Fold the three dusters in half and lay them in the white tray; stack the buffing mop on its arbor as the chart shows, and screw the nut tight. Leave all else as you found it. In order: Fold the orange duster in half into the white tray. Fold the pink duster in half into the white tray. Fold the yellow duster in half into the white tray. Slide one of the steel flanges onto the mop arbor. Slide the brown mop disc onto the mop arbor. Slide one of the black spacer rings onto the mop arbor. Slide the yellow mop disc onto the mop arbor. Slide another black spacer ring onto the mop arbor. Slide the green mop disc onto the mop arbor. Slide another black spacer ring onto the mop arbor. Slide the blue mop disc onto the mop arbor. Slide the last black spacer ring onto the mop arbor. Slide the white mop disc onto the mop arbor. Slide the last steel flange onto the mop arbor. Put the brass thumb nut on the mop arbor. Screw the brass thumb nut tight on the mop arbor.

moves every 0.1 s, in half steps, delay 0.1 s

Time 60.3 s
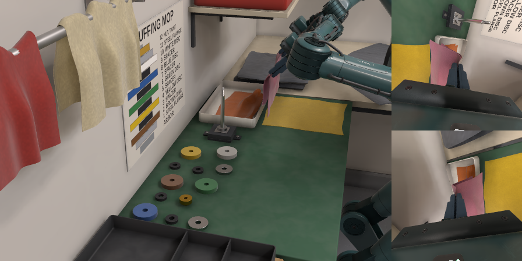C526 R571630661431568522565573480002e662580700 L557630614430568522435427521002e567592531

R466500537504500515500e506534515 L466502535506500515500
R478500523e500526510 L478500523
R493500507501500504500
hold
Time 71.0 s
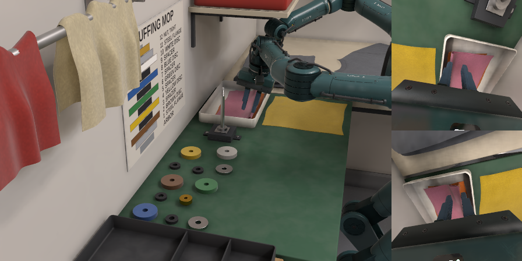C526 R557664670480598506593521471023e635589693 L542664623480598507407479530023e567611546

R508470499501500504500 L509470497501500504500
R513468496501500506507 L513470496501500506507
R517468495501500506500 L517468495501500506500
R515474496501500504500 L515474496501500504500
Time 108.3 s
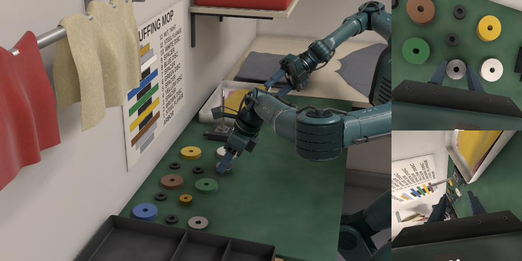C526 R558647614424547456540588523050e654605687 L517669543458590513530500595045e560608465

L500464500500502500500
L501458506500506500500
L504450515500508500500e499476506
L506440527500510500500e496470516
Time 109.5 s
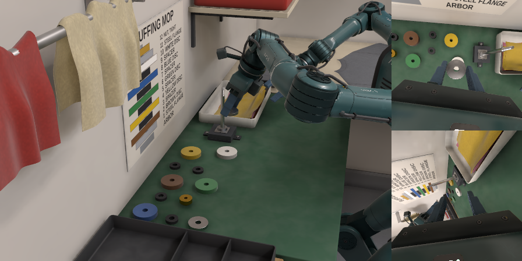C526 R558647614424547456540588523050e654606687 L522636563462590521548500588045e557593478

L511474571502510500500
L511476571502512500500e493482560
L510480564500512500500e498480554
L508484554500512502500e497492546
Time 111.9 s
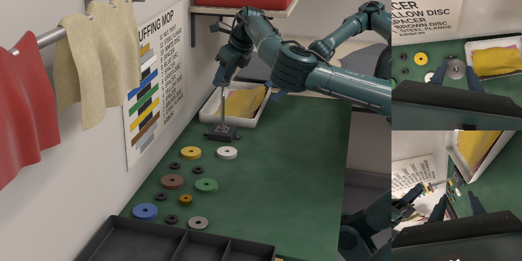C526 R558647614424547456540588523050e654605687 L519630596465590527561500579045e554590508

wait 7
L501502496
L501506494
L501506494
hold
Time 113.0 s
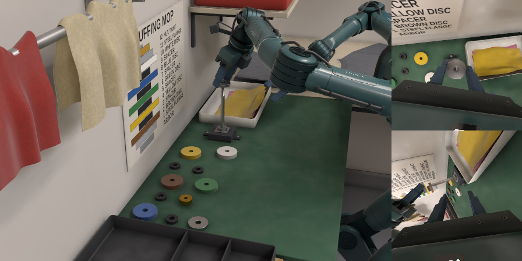C526 R558647614424547456540588523050e654605687 L519631596465590527561500579045e554590508

L500502498
hold
L500500500
hold
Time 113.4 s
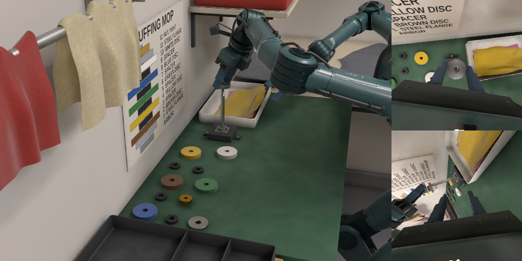C526 R558647614424547456540588523050e654605687 L519631595465590527561500579045e554591507

hold
hold
hold
L502498500
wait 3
L500506502
L500514502
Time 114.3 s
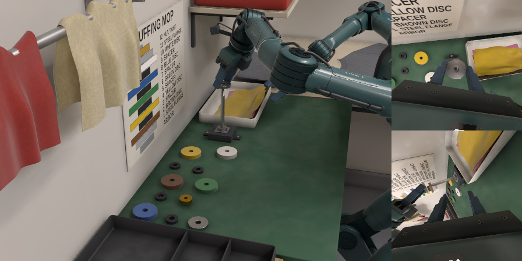C526 R558647614424547456540588523050e654605687 L519631595465590527561500579045e554591507

L500518500
L500518498
L500516498
L500516500
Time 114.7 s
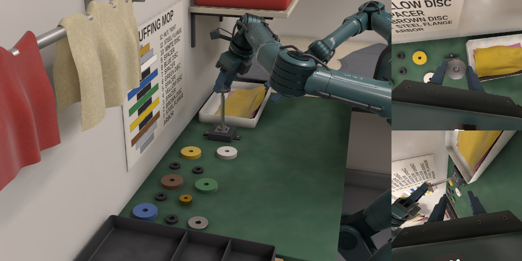C526 R558647614424547456540588523050e654605687 L519635595465590527561500579045e553592507

L500516500e500500500
L500516500
L500514500
L500516500
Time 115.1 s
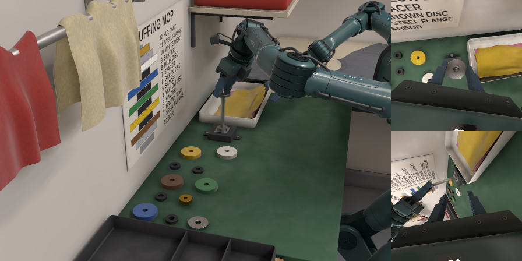C526 R558647614424547456540588523050e654605687 L519638595465590527561500579045e553593507

L500516500
L500514500
L500510500
L500506500
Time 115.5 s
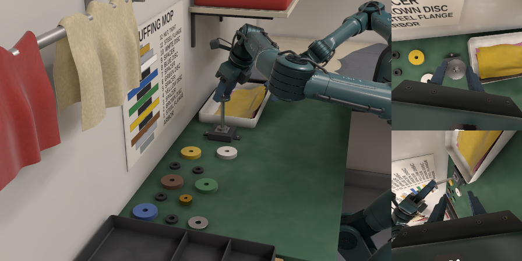C526 R558647614424547456540588523050e654605687 L519642595465590527561500579045e553595507

L500504500
hold
hold
hold
L502514500
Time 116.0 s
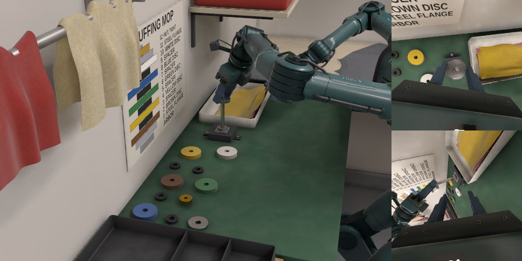C526 R558647614424547456540588523050e654605687 L519643595465590527561500579045e553595507

L502528500
L500536500
L500534500
L500532500
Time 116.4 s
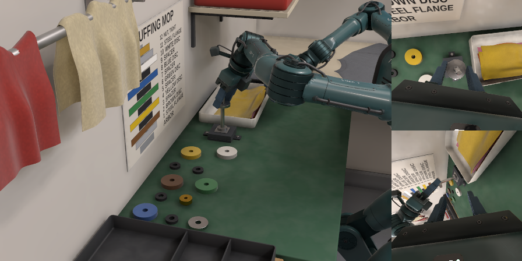C526 R558647614424547456540588523050e654605687 L519648595465590527561500579045e552598507

L500528500
L500528500
L500526500
L500524500
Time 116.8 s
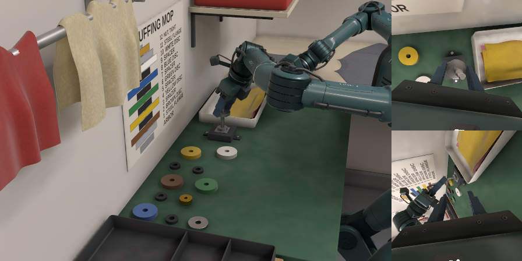C526 R558647614424547456540588523050e654605687 L519654595465590527561500579045e552601506

L502522500
L500520500
L500516500e500502502
L500514500e500502500
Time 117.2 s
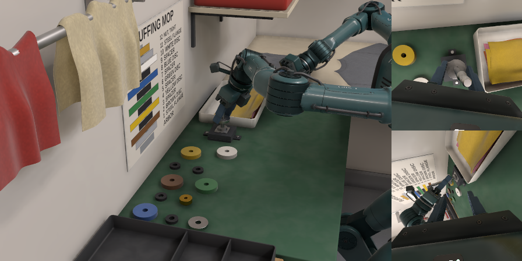C526 R558647614424547456540588523050e654605687 L519659595465590527561500579045e551604507

L500512500e500502502
L500514500
L500512500
L500510500
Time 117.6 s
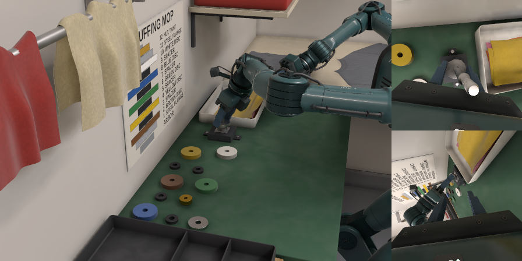C526 R558647614424547456540588523050e654605687 L519662595465590527561500579045e551604507

L500508500
L500506500
hold
hold
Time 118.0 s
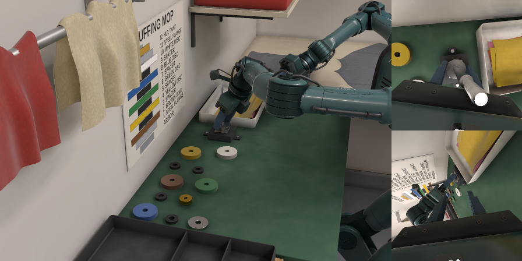C526 R558647614424547456540588523050e654605687 L519664595465590527561500579045e551605507

hold
hold
L500502500500500500517
hold
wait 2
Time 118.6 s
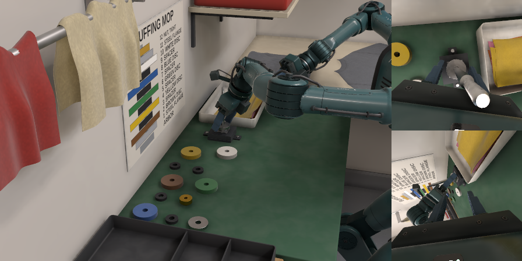C526 R558648614424547456540588523050e654605687 L519665595465590527561500579062e551606507

hold
hold
L505488497
L513478492
L527470484
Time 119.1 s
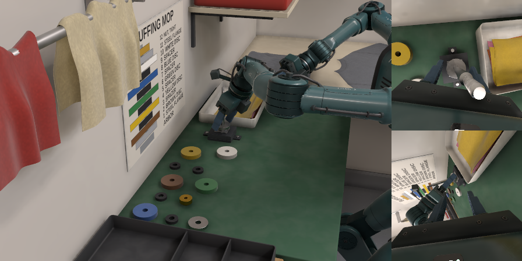C526 R558648614424547456540588523050e654605687 L520663595465590527561500579062e551605507

L538470476
L539472470
L532480464498500498504
L512490461498496498500
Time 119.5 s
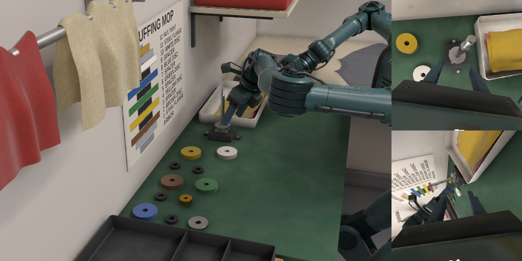C526 R558647614424547455540588523050e654605687 L527657589465590527561500579062e551601501

L493498456500492500506
L480502444500490500500
L474502435500490500504e508494449
L470504433500490500500
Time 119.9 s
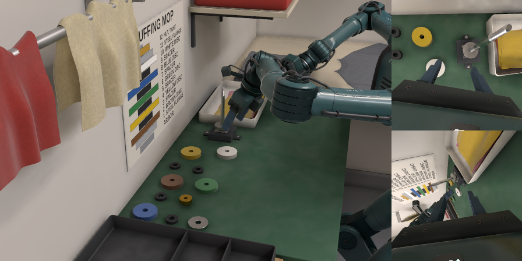C526 R558647614424547455540588523050e654605687 L525656578463590525556500583074e552600492

L470504435500490500500
L469504439498490498500
L466504442498492498500
L459506441500492500500
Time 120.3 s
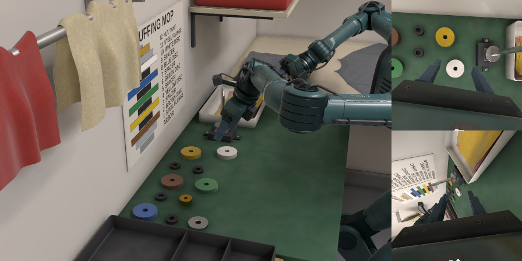C526 R558647614424547456540588523050e654605687 L519657565462590522550500587074e554601480

L453508438500492500500
L449510439500492500500
L444512441500492500500
L440512440500492500500
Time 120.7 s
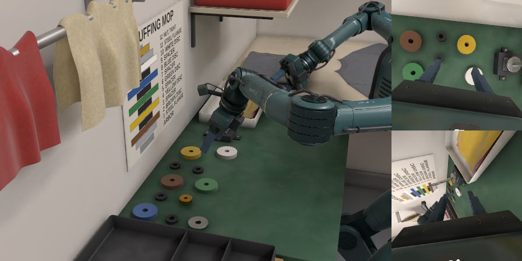C526 R558647614424547456540588523050e654606687 L508659551461590520545500589074e557603471

L440512442500492502500e509502479
L441512446500494502500
L443510449500492500500
L448510454500492500500
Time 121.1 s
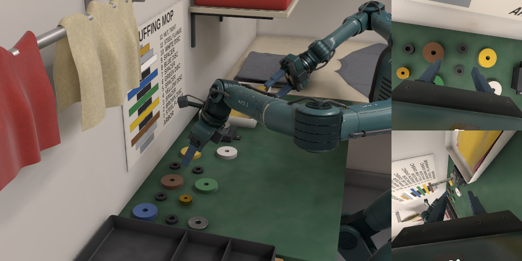C526 R558647614424547456540588523050e654605687 L495661539460590518540500592074e559604467

L453510460500492500500
L459508465500492500500
L464508470500492502500
L477506480500492502500
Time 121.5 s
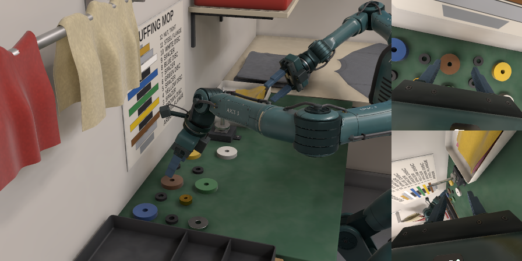C526 R558648614424547456540588523050e654605687 L486663530459590515534500594074e559607467

L486502488500492500500
L493500495
hold
hold
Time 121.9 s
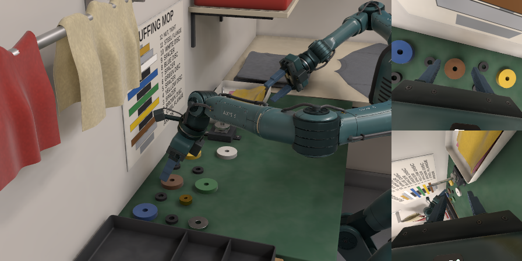C526 R558647614424547456540588523050e654605687 L483664528459590514530500595074e559607467

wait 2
L500510500
L500520500
L500524498
L502522498
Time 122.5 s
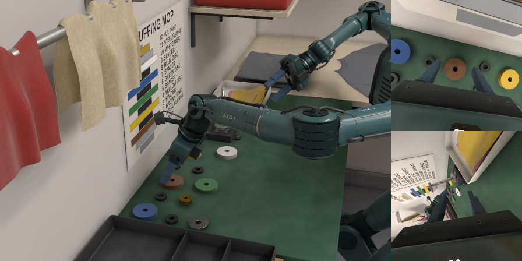C526 R558647614424547456540588523050e654605687 L483667528458590513530500595074e559608467

L502518500
L500516500
L500514500
L500510500
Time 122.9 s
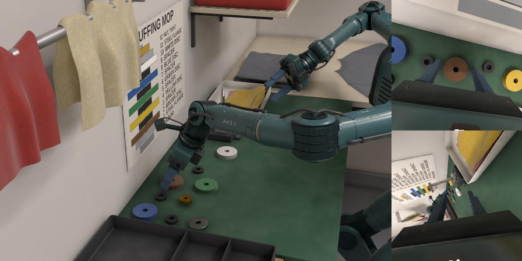C526 R558647614424547456540588523050e654605687 L483671528458590513530500595074e558610467

hold
hold
L500500500500500500495
hold
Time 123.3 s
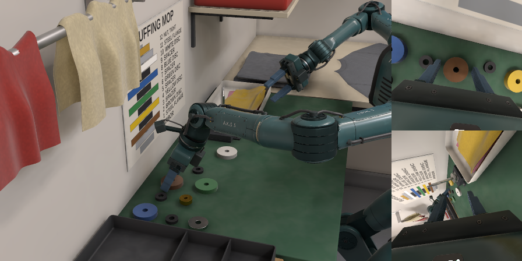C526 R558647614424547456540588523050e654605687 L483672528458590513530500595074e558610468

hold
L500500500500500500495
hold
L500500500500500500495
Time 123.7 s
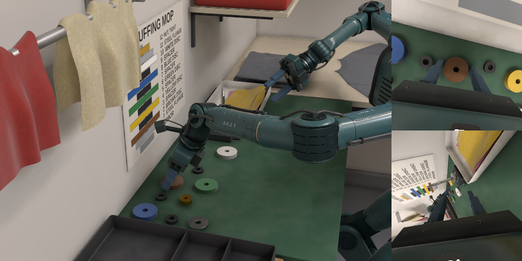C526 R558647614424547456540588523050e654605687 L483672528458590513530500595064e558610468

hold
L500500500500500500495
hold
L500500500500500500495
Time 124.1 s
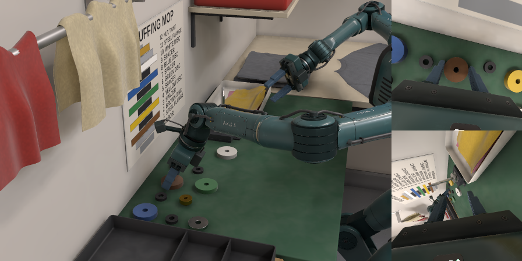C526 R558647614424547456540588523050e654605687 L483672528458590513530500595056e558610468

hold
L500500500500500500495
hold
L500500500500500500495
L500500500500500500505
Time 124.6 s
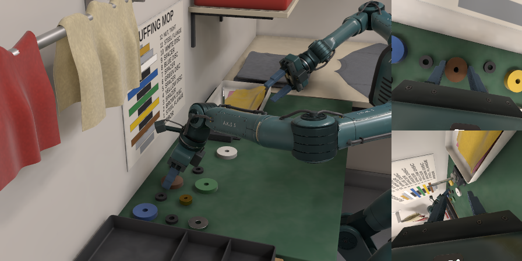C526 R558647614424547456540588523050e654605687 L483672528458590513530500595052e558610468

L500500500500500500505
L500500500500500500505
hold
L500500500500500500505
hold
hold
L500500500500500500509
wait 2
L500500500500500500509
hold
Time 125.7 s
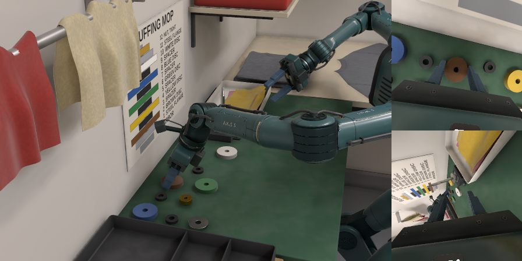C526 R558647614424547456540588523050e654605687 L483672528458590513530500595052e558610468

L500500500500500500509
hold
hold
L500500500500500500509
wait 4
L500486500
L500472500e500484500
L500464500e502476498
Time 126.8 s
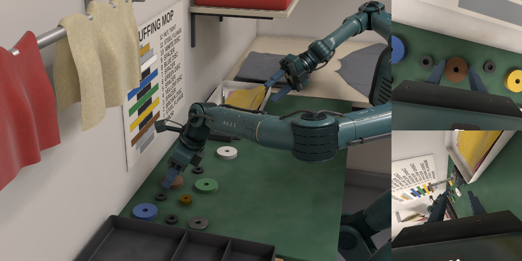C526 R558648614424547456540588523050e654605687 L483671528458590513530500595054e558610467

L502464502e502480498
L505462507500504500500
L510460512500508500500
L517460521500510500500
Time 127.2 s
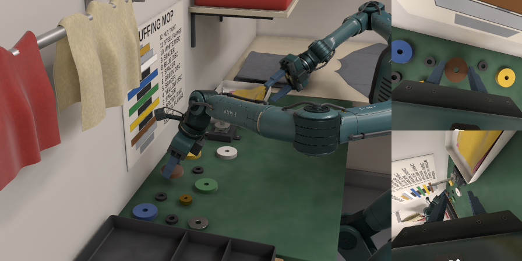C526 R558647614424547456540588523050e654605687 L483663528458590514531500595054e559606467

L521458532500510500500
L528458541498510500500
L533454548500510500500
L540456553500510500500
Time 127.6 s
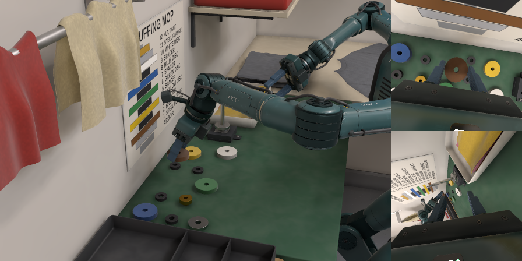C526 R558647614424547456540588523050e654605687 L488653535459590517538500592054e559603468

L542456557500510500500
L541458561500510500500
L543458565500510498500e493472531
L543462563500510498500e493472533
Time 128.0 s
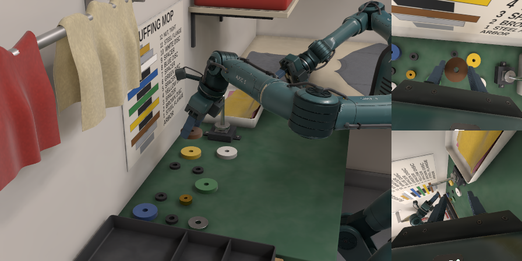C526 R558647614424547456540588523050e654605687 L497644547460590520545500589054e558598472

L541464563500510500500e493476535
L537468562500510500500e492482537
L533470562500510500500e494480540
L531474561500508500500
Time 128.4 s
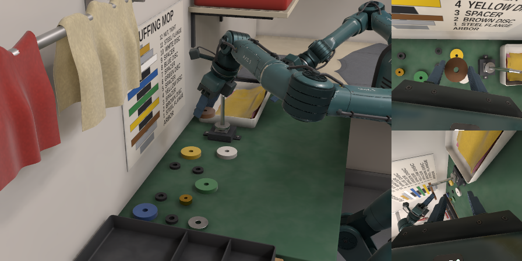C526 R558647614424547456540588523050e654605687 L506636561463590523552500585054e556593480

L529476561500508500500
L529476561500508500500
L529478563500508500500
L525484563502508500500
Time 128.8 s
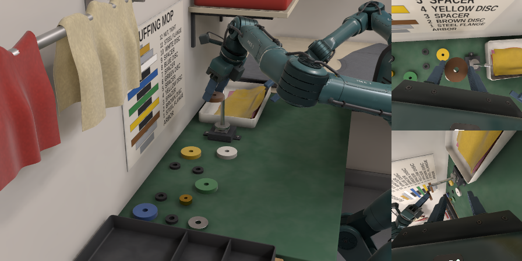C526 R558647614424547456540588523050e654605687 L512630575464590525557500582054e555590490

L521490558502506500500
L518496555500504500500e501492549
L514500553e503490549
L509504544
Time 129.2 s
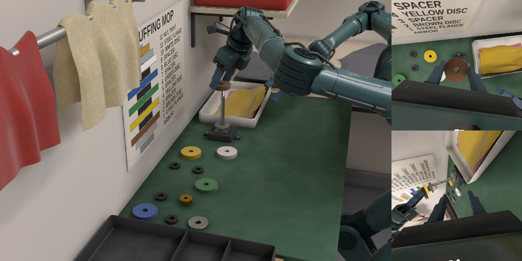C526 R558647614424547456540588523050e654605687 L517628588466590527561500579054e554588500

L505506533
L503510521
L502510510
hold
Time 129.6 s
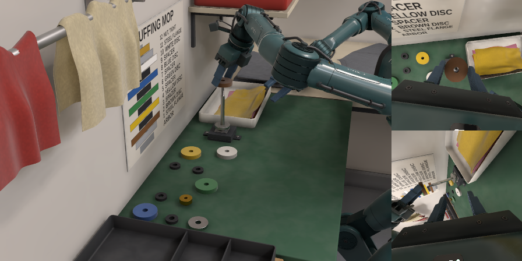C526 R558647614424547456540588523050e654605687 L519629595466590527561500579054e555588508

L500502500
hold
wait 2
L498502498
L499504496
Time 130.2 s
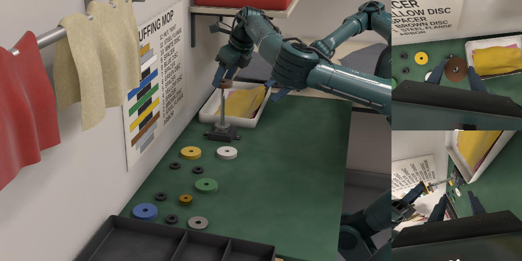C526 R558647614424547456540588523050e654605687 L519630596466590527561500579054e554588508

L498508498
L500512500
L502516500
L502518500
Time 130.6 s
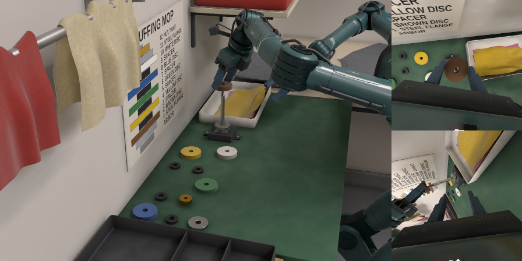C526 R558647614424547456540588523050e654605687 L519632595465590527561500579054e554589507

L500518500
L500518500
L500516500
L500514500
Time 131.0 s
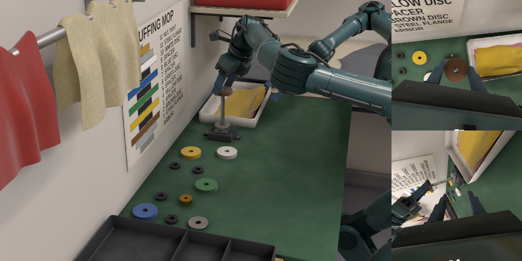C526 R558647614424547456540588523050e654605687 L519636595465590527561500579054e554591507

L500512500
L500512500
L500512500
L500514500
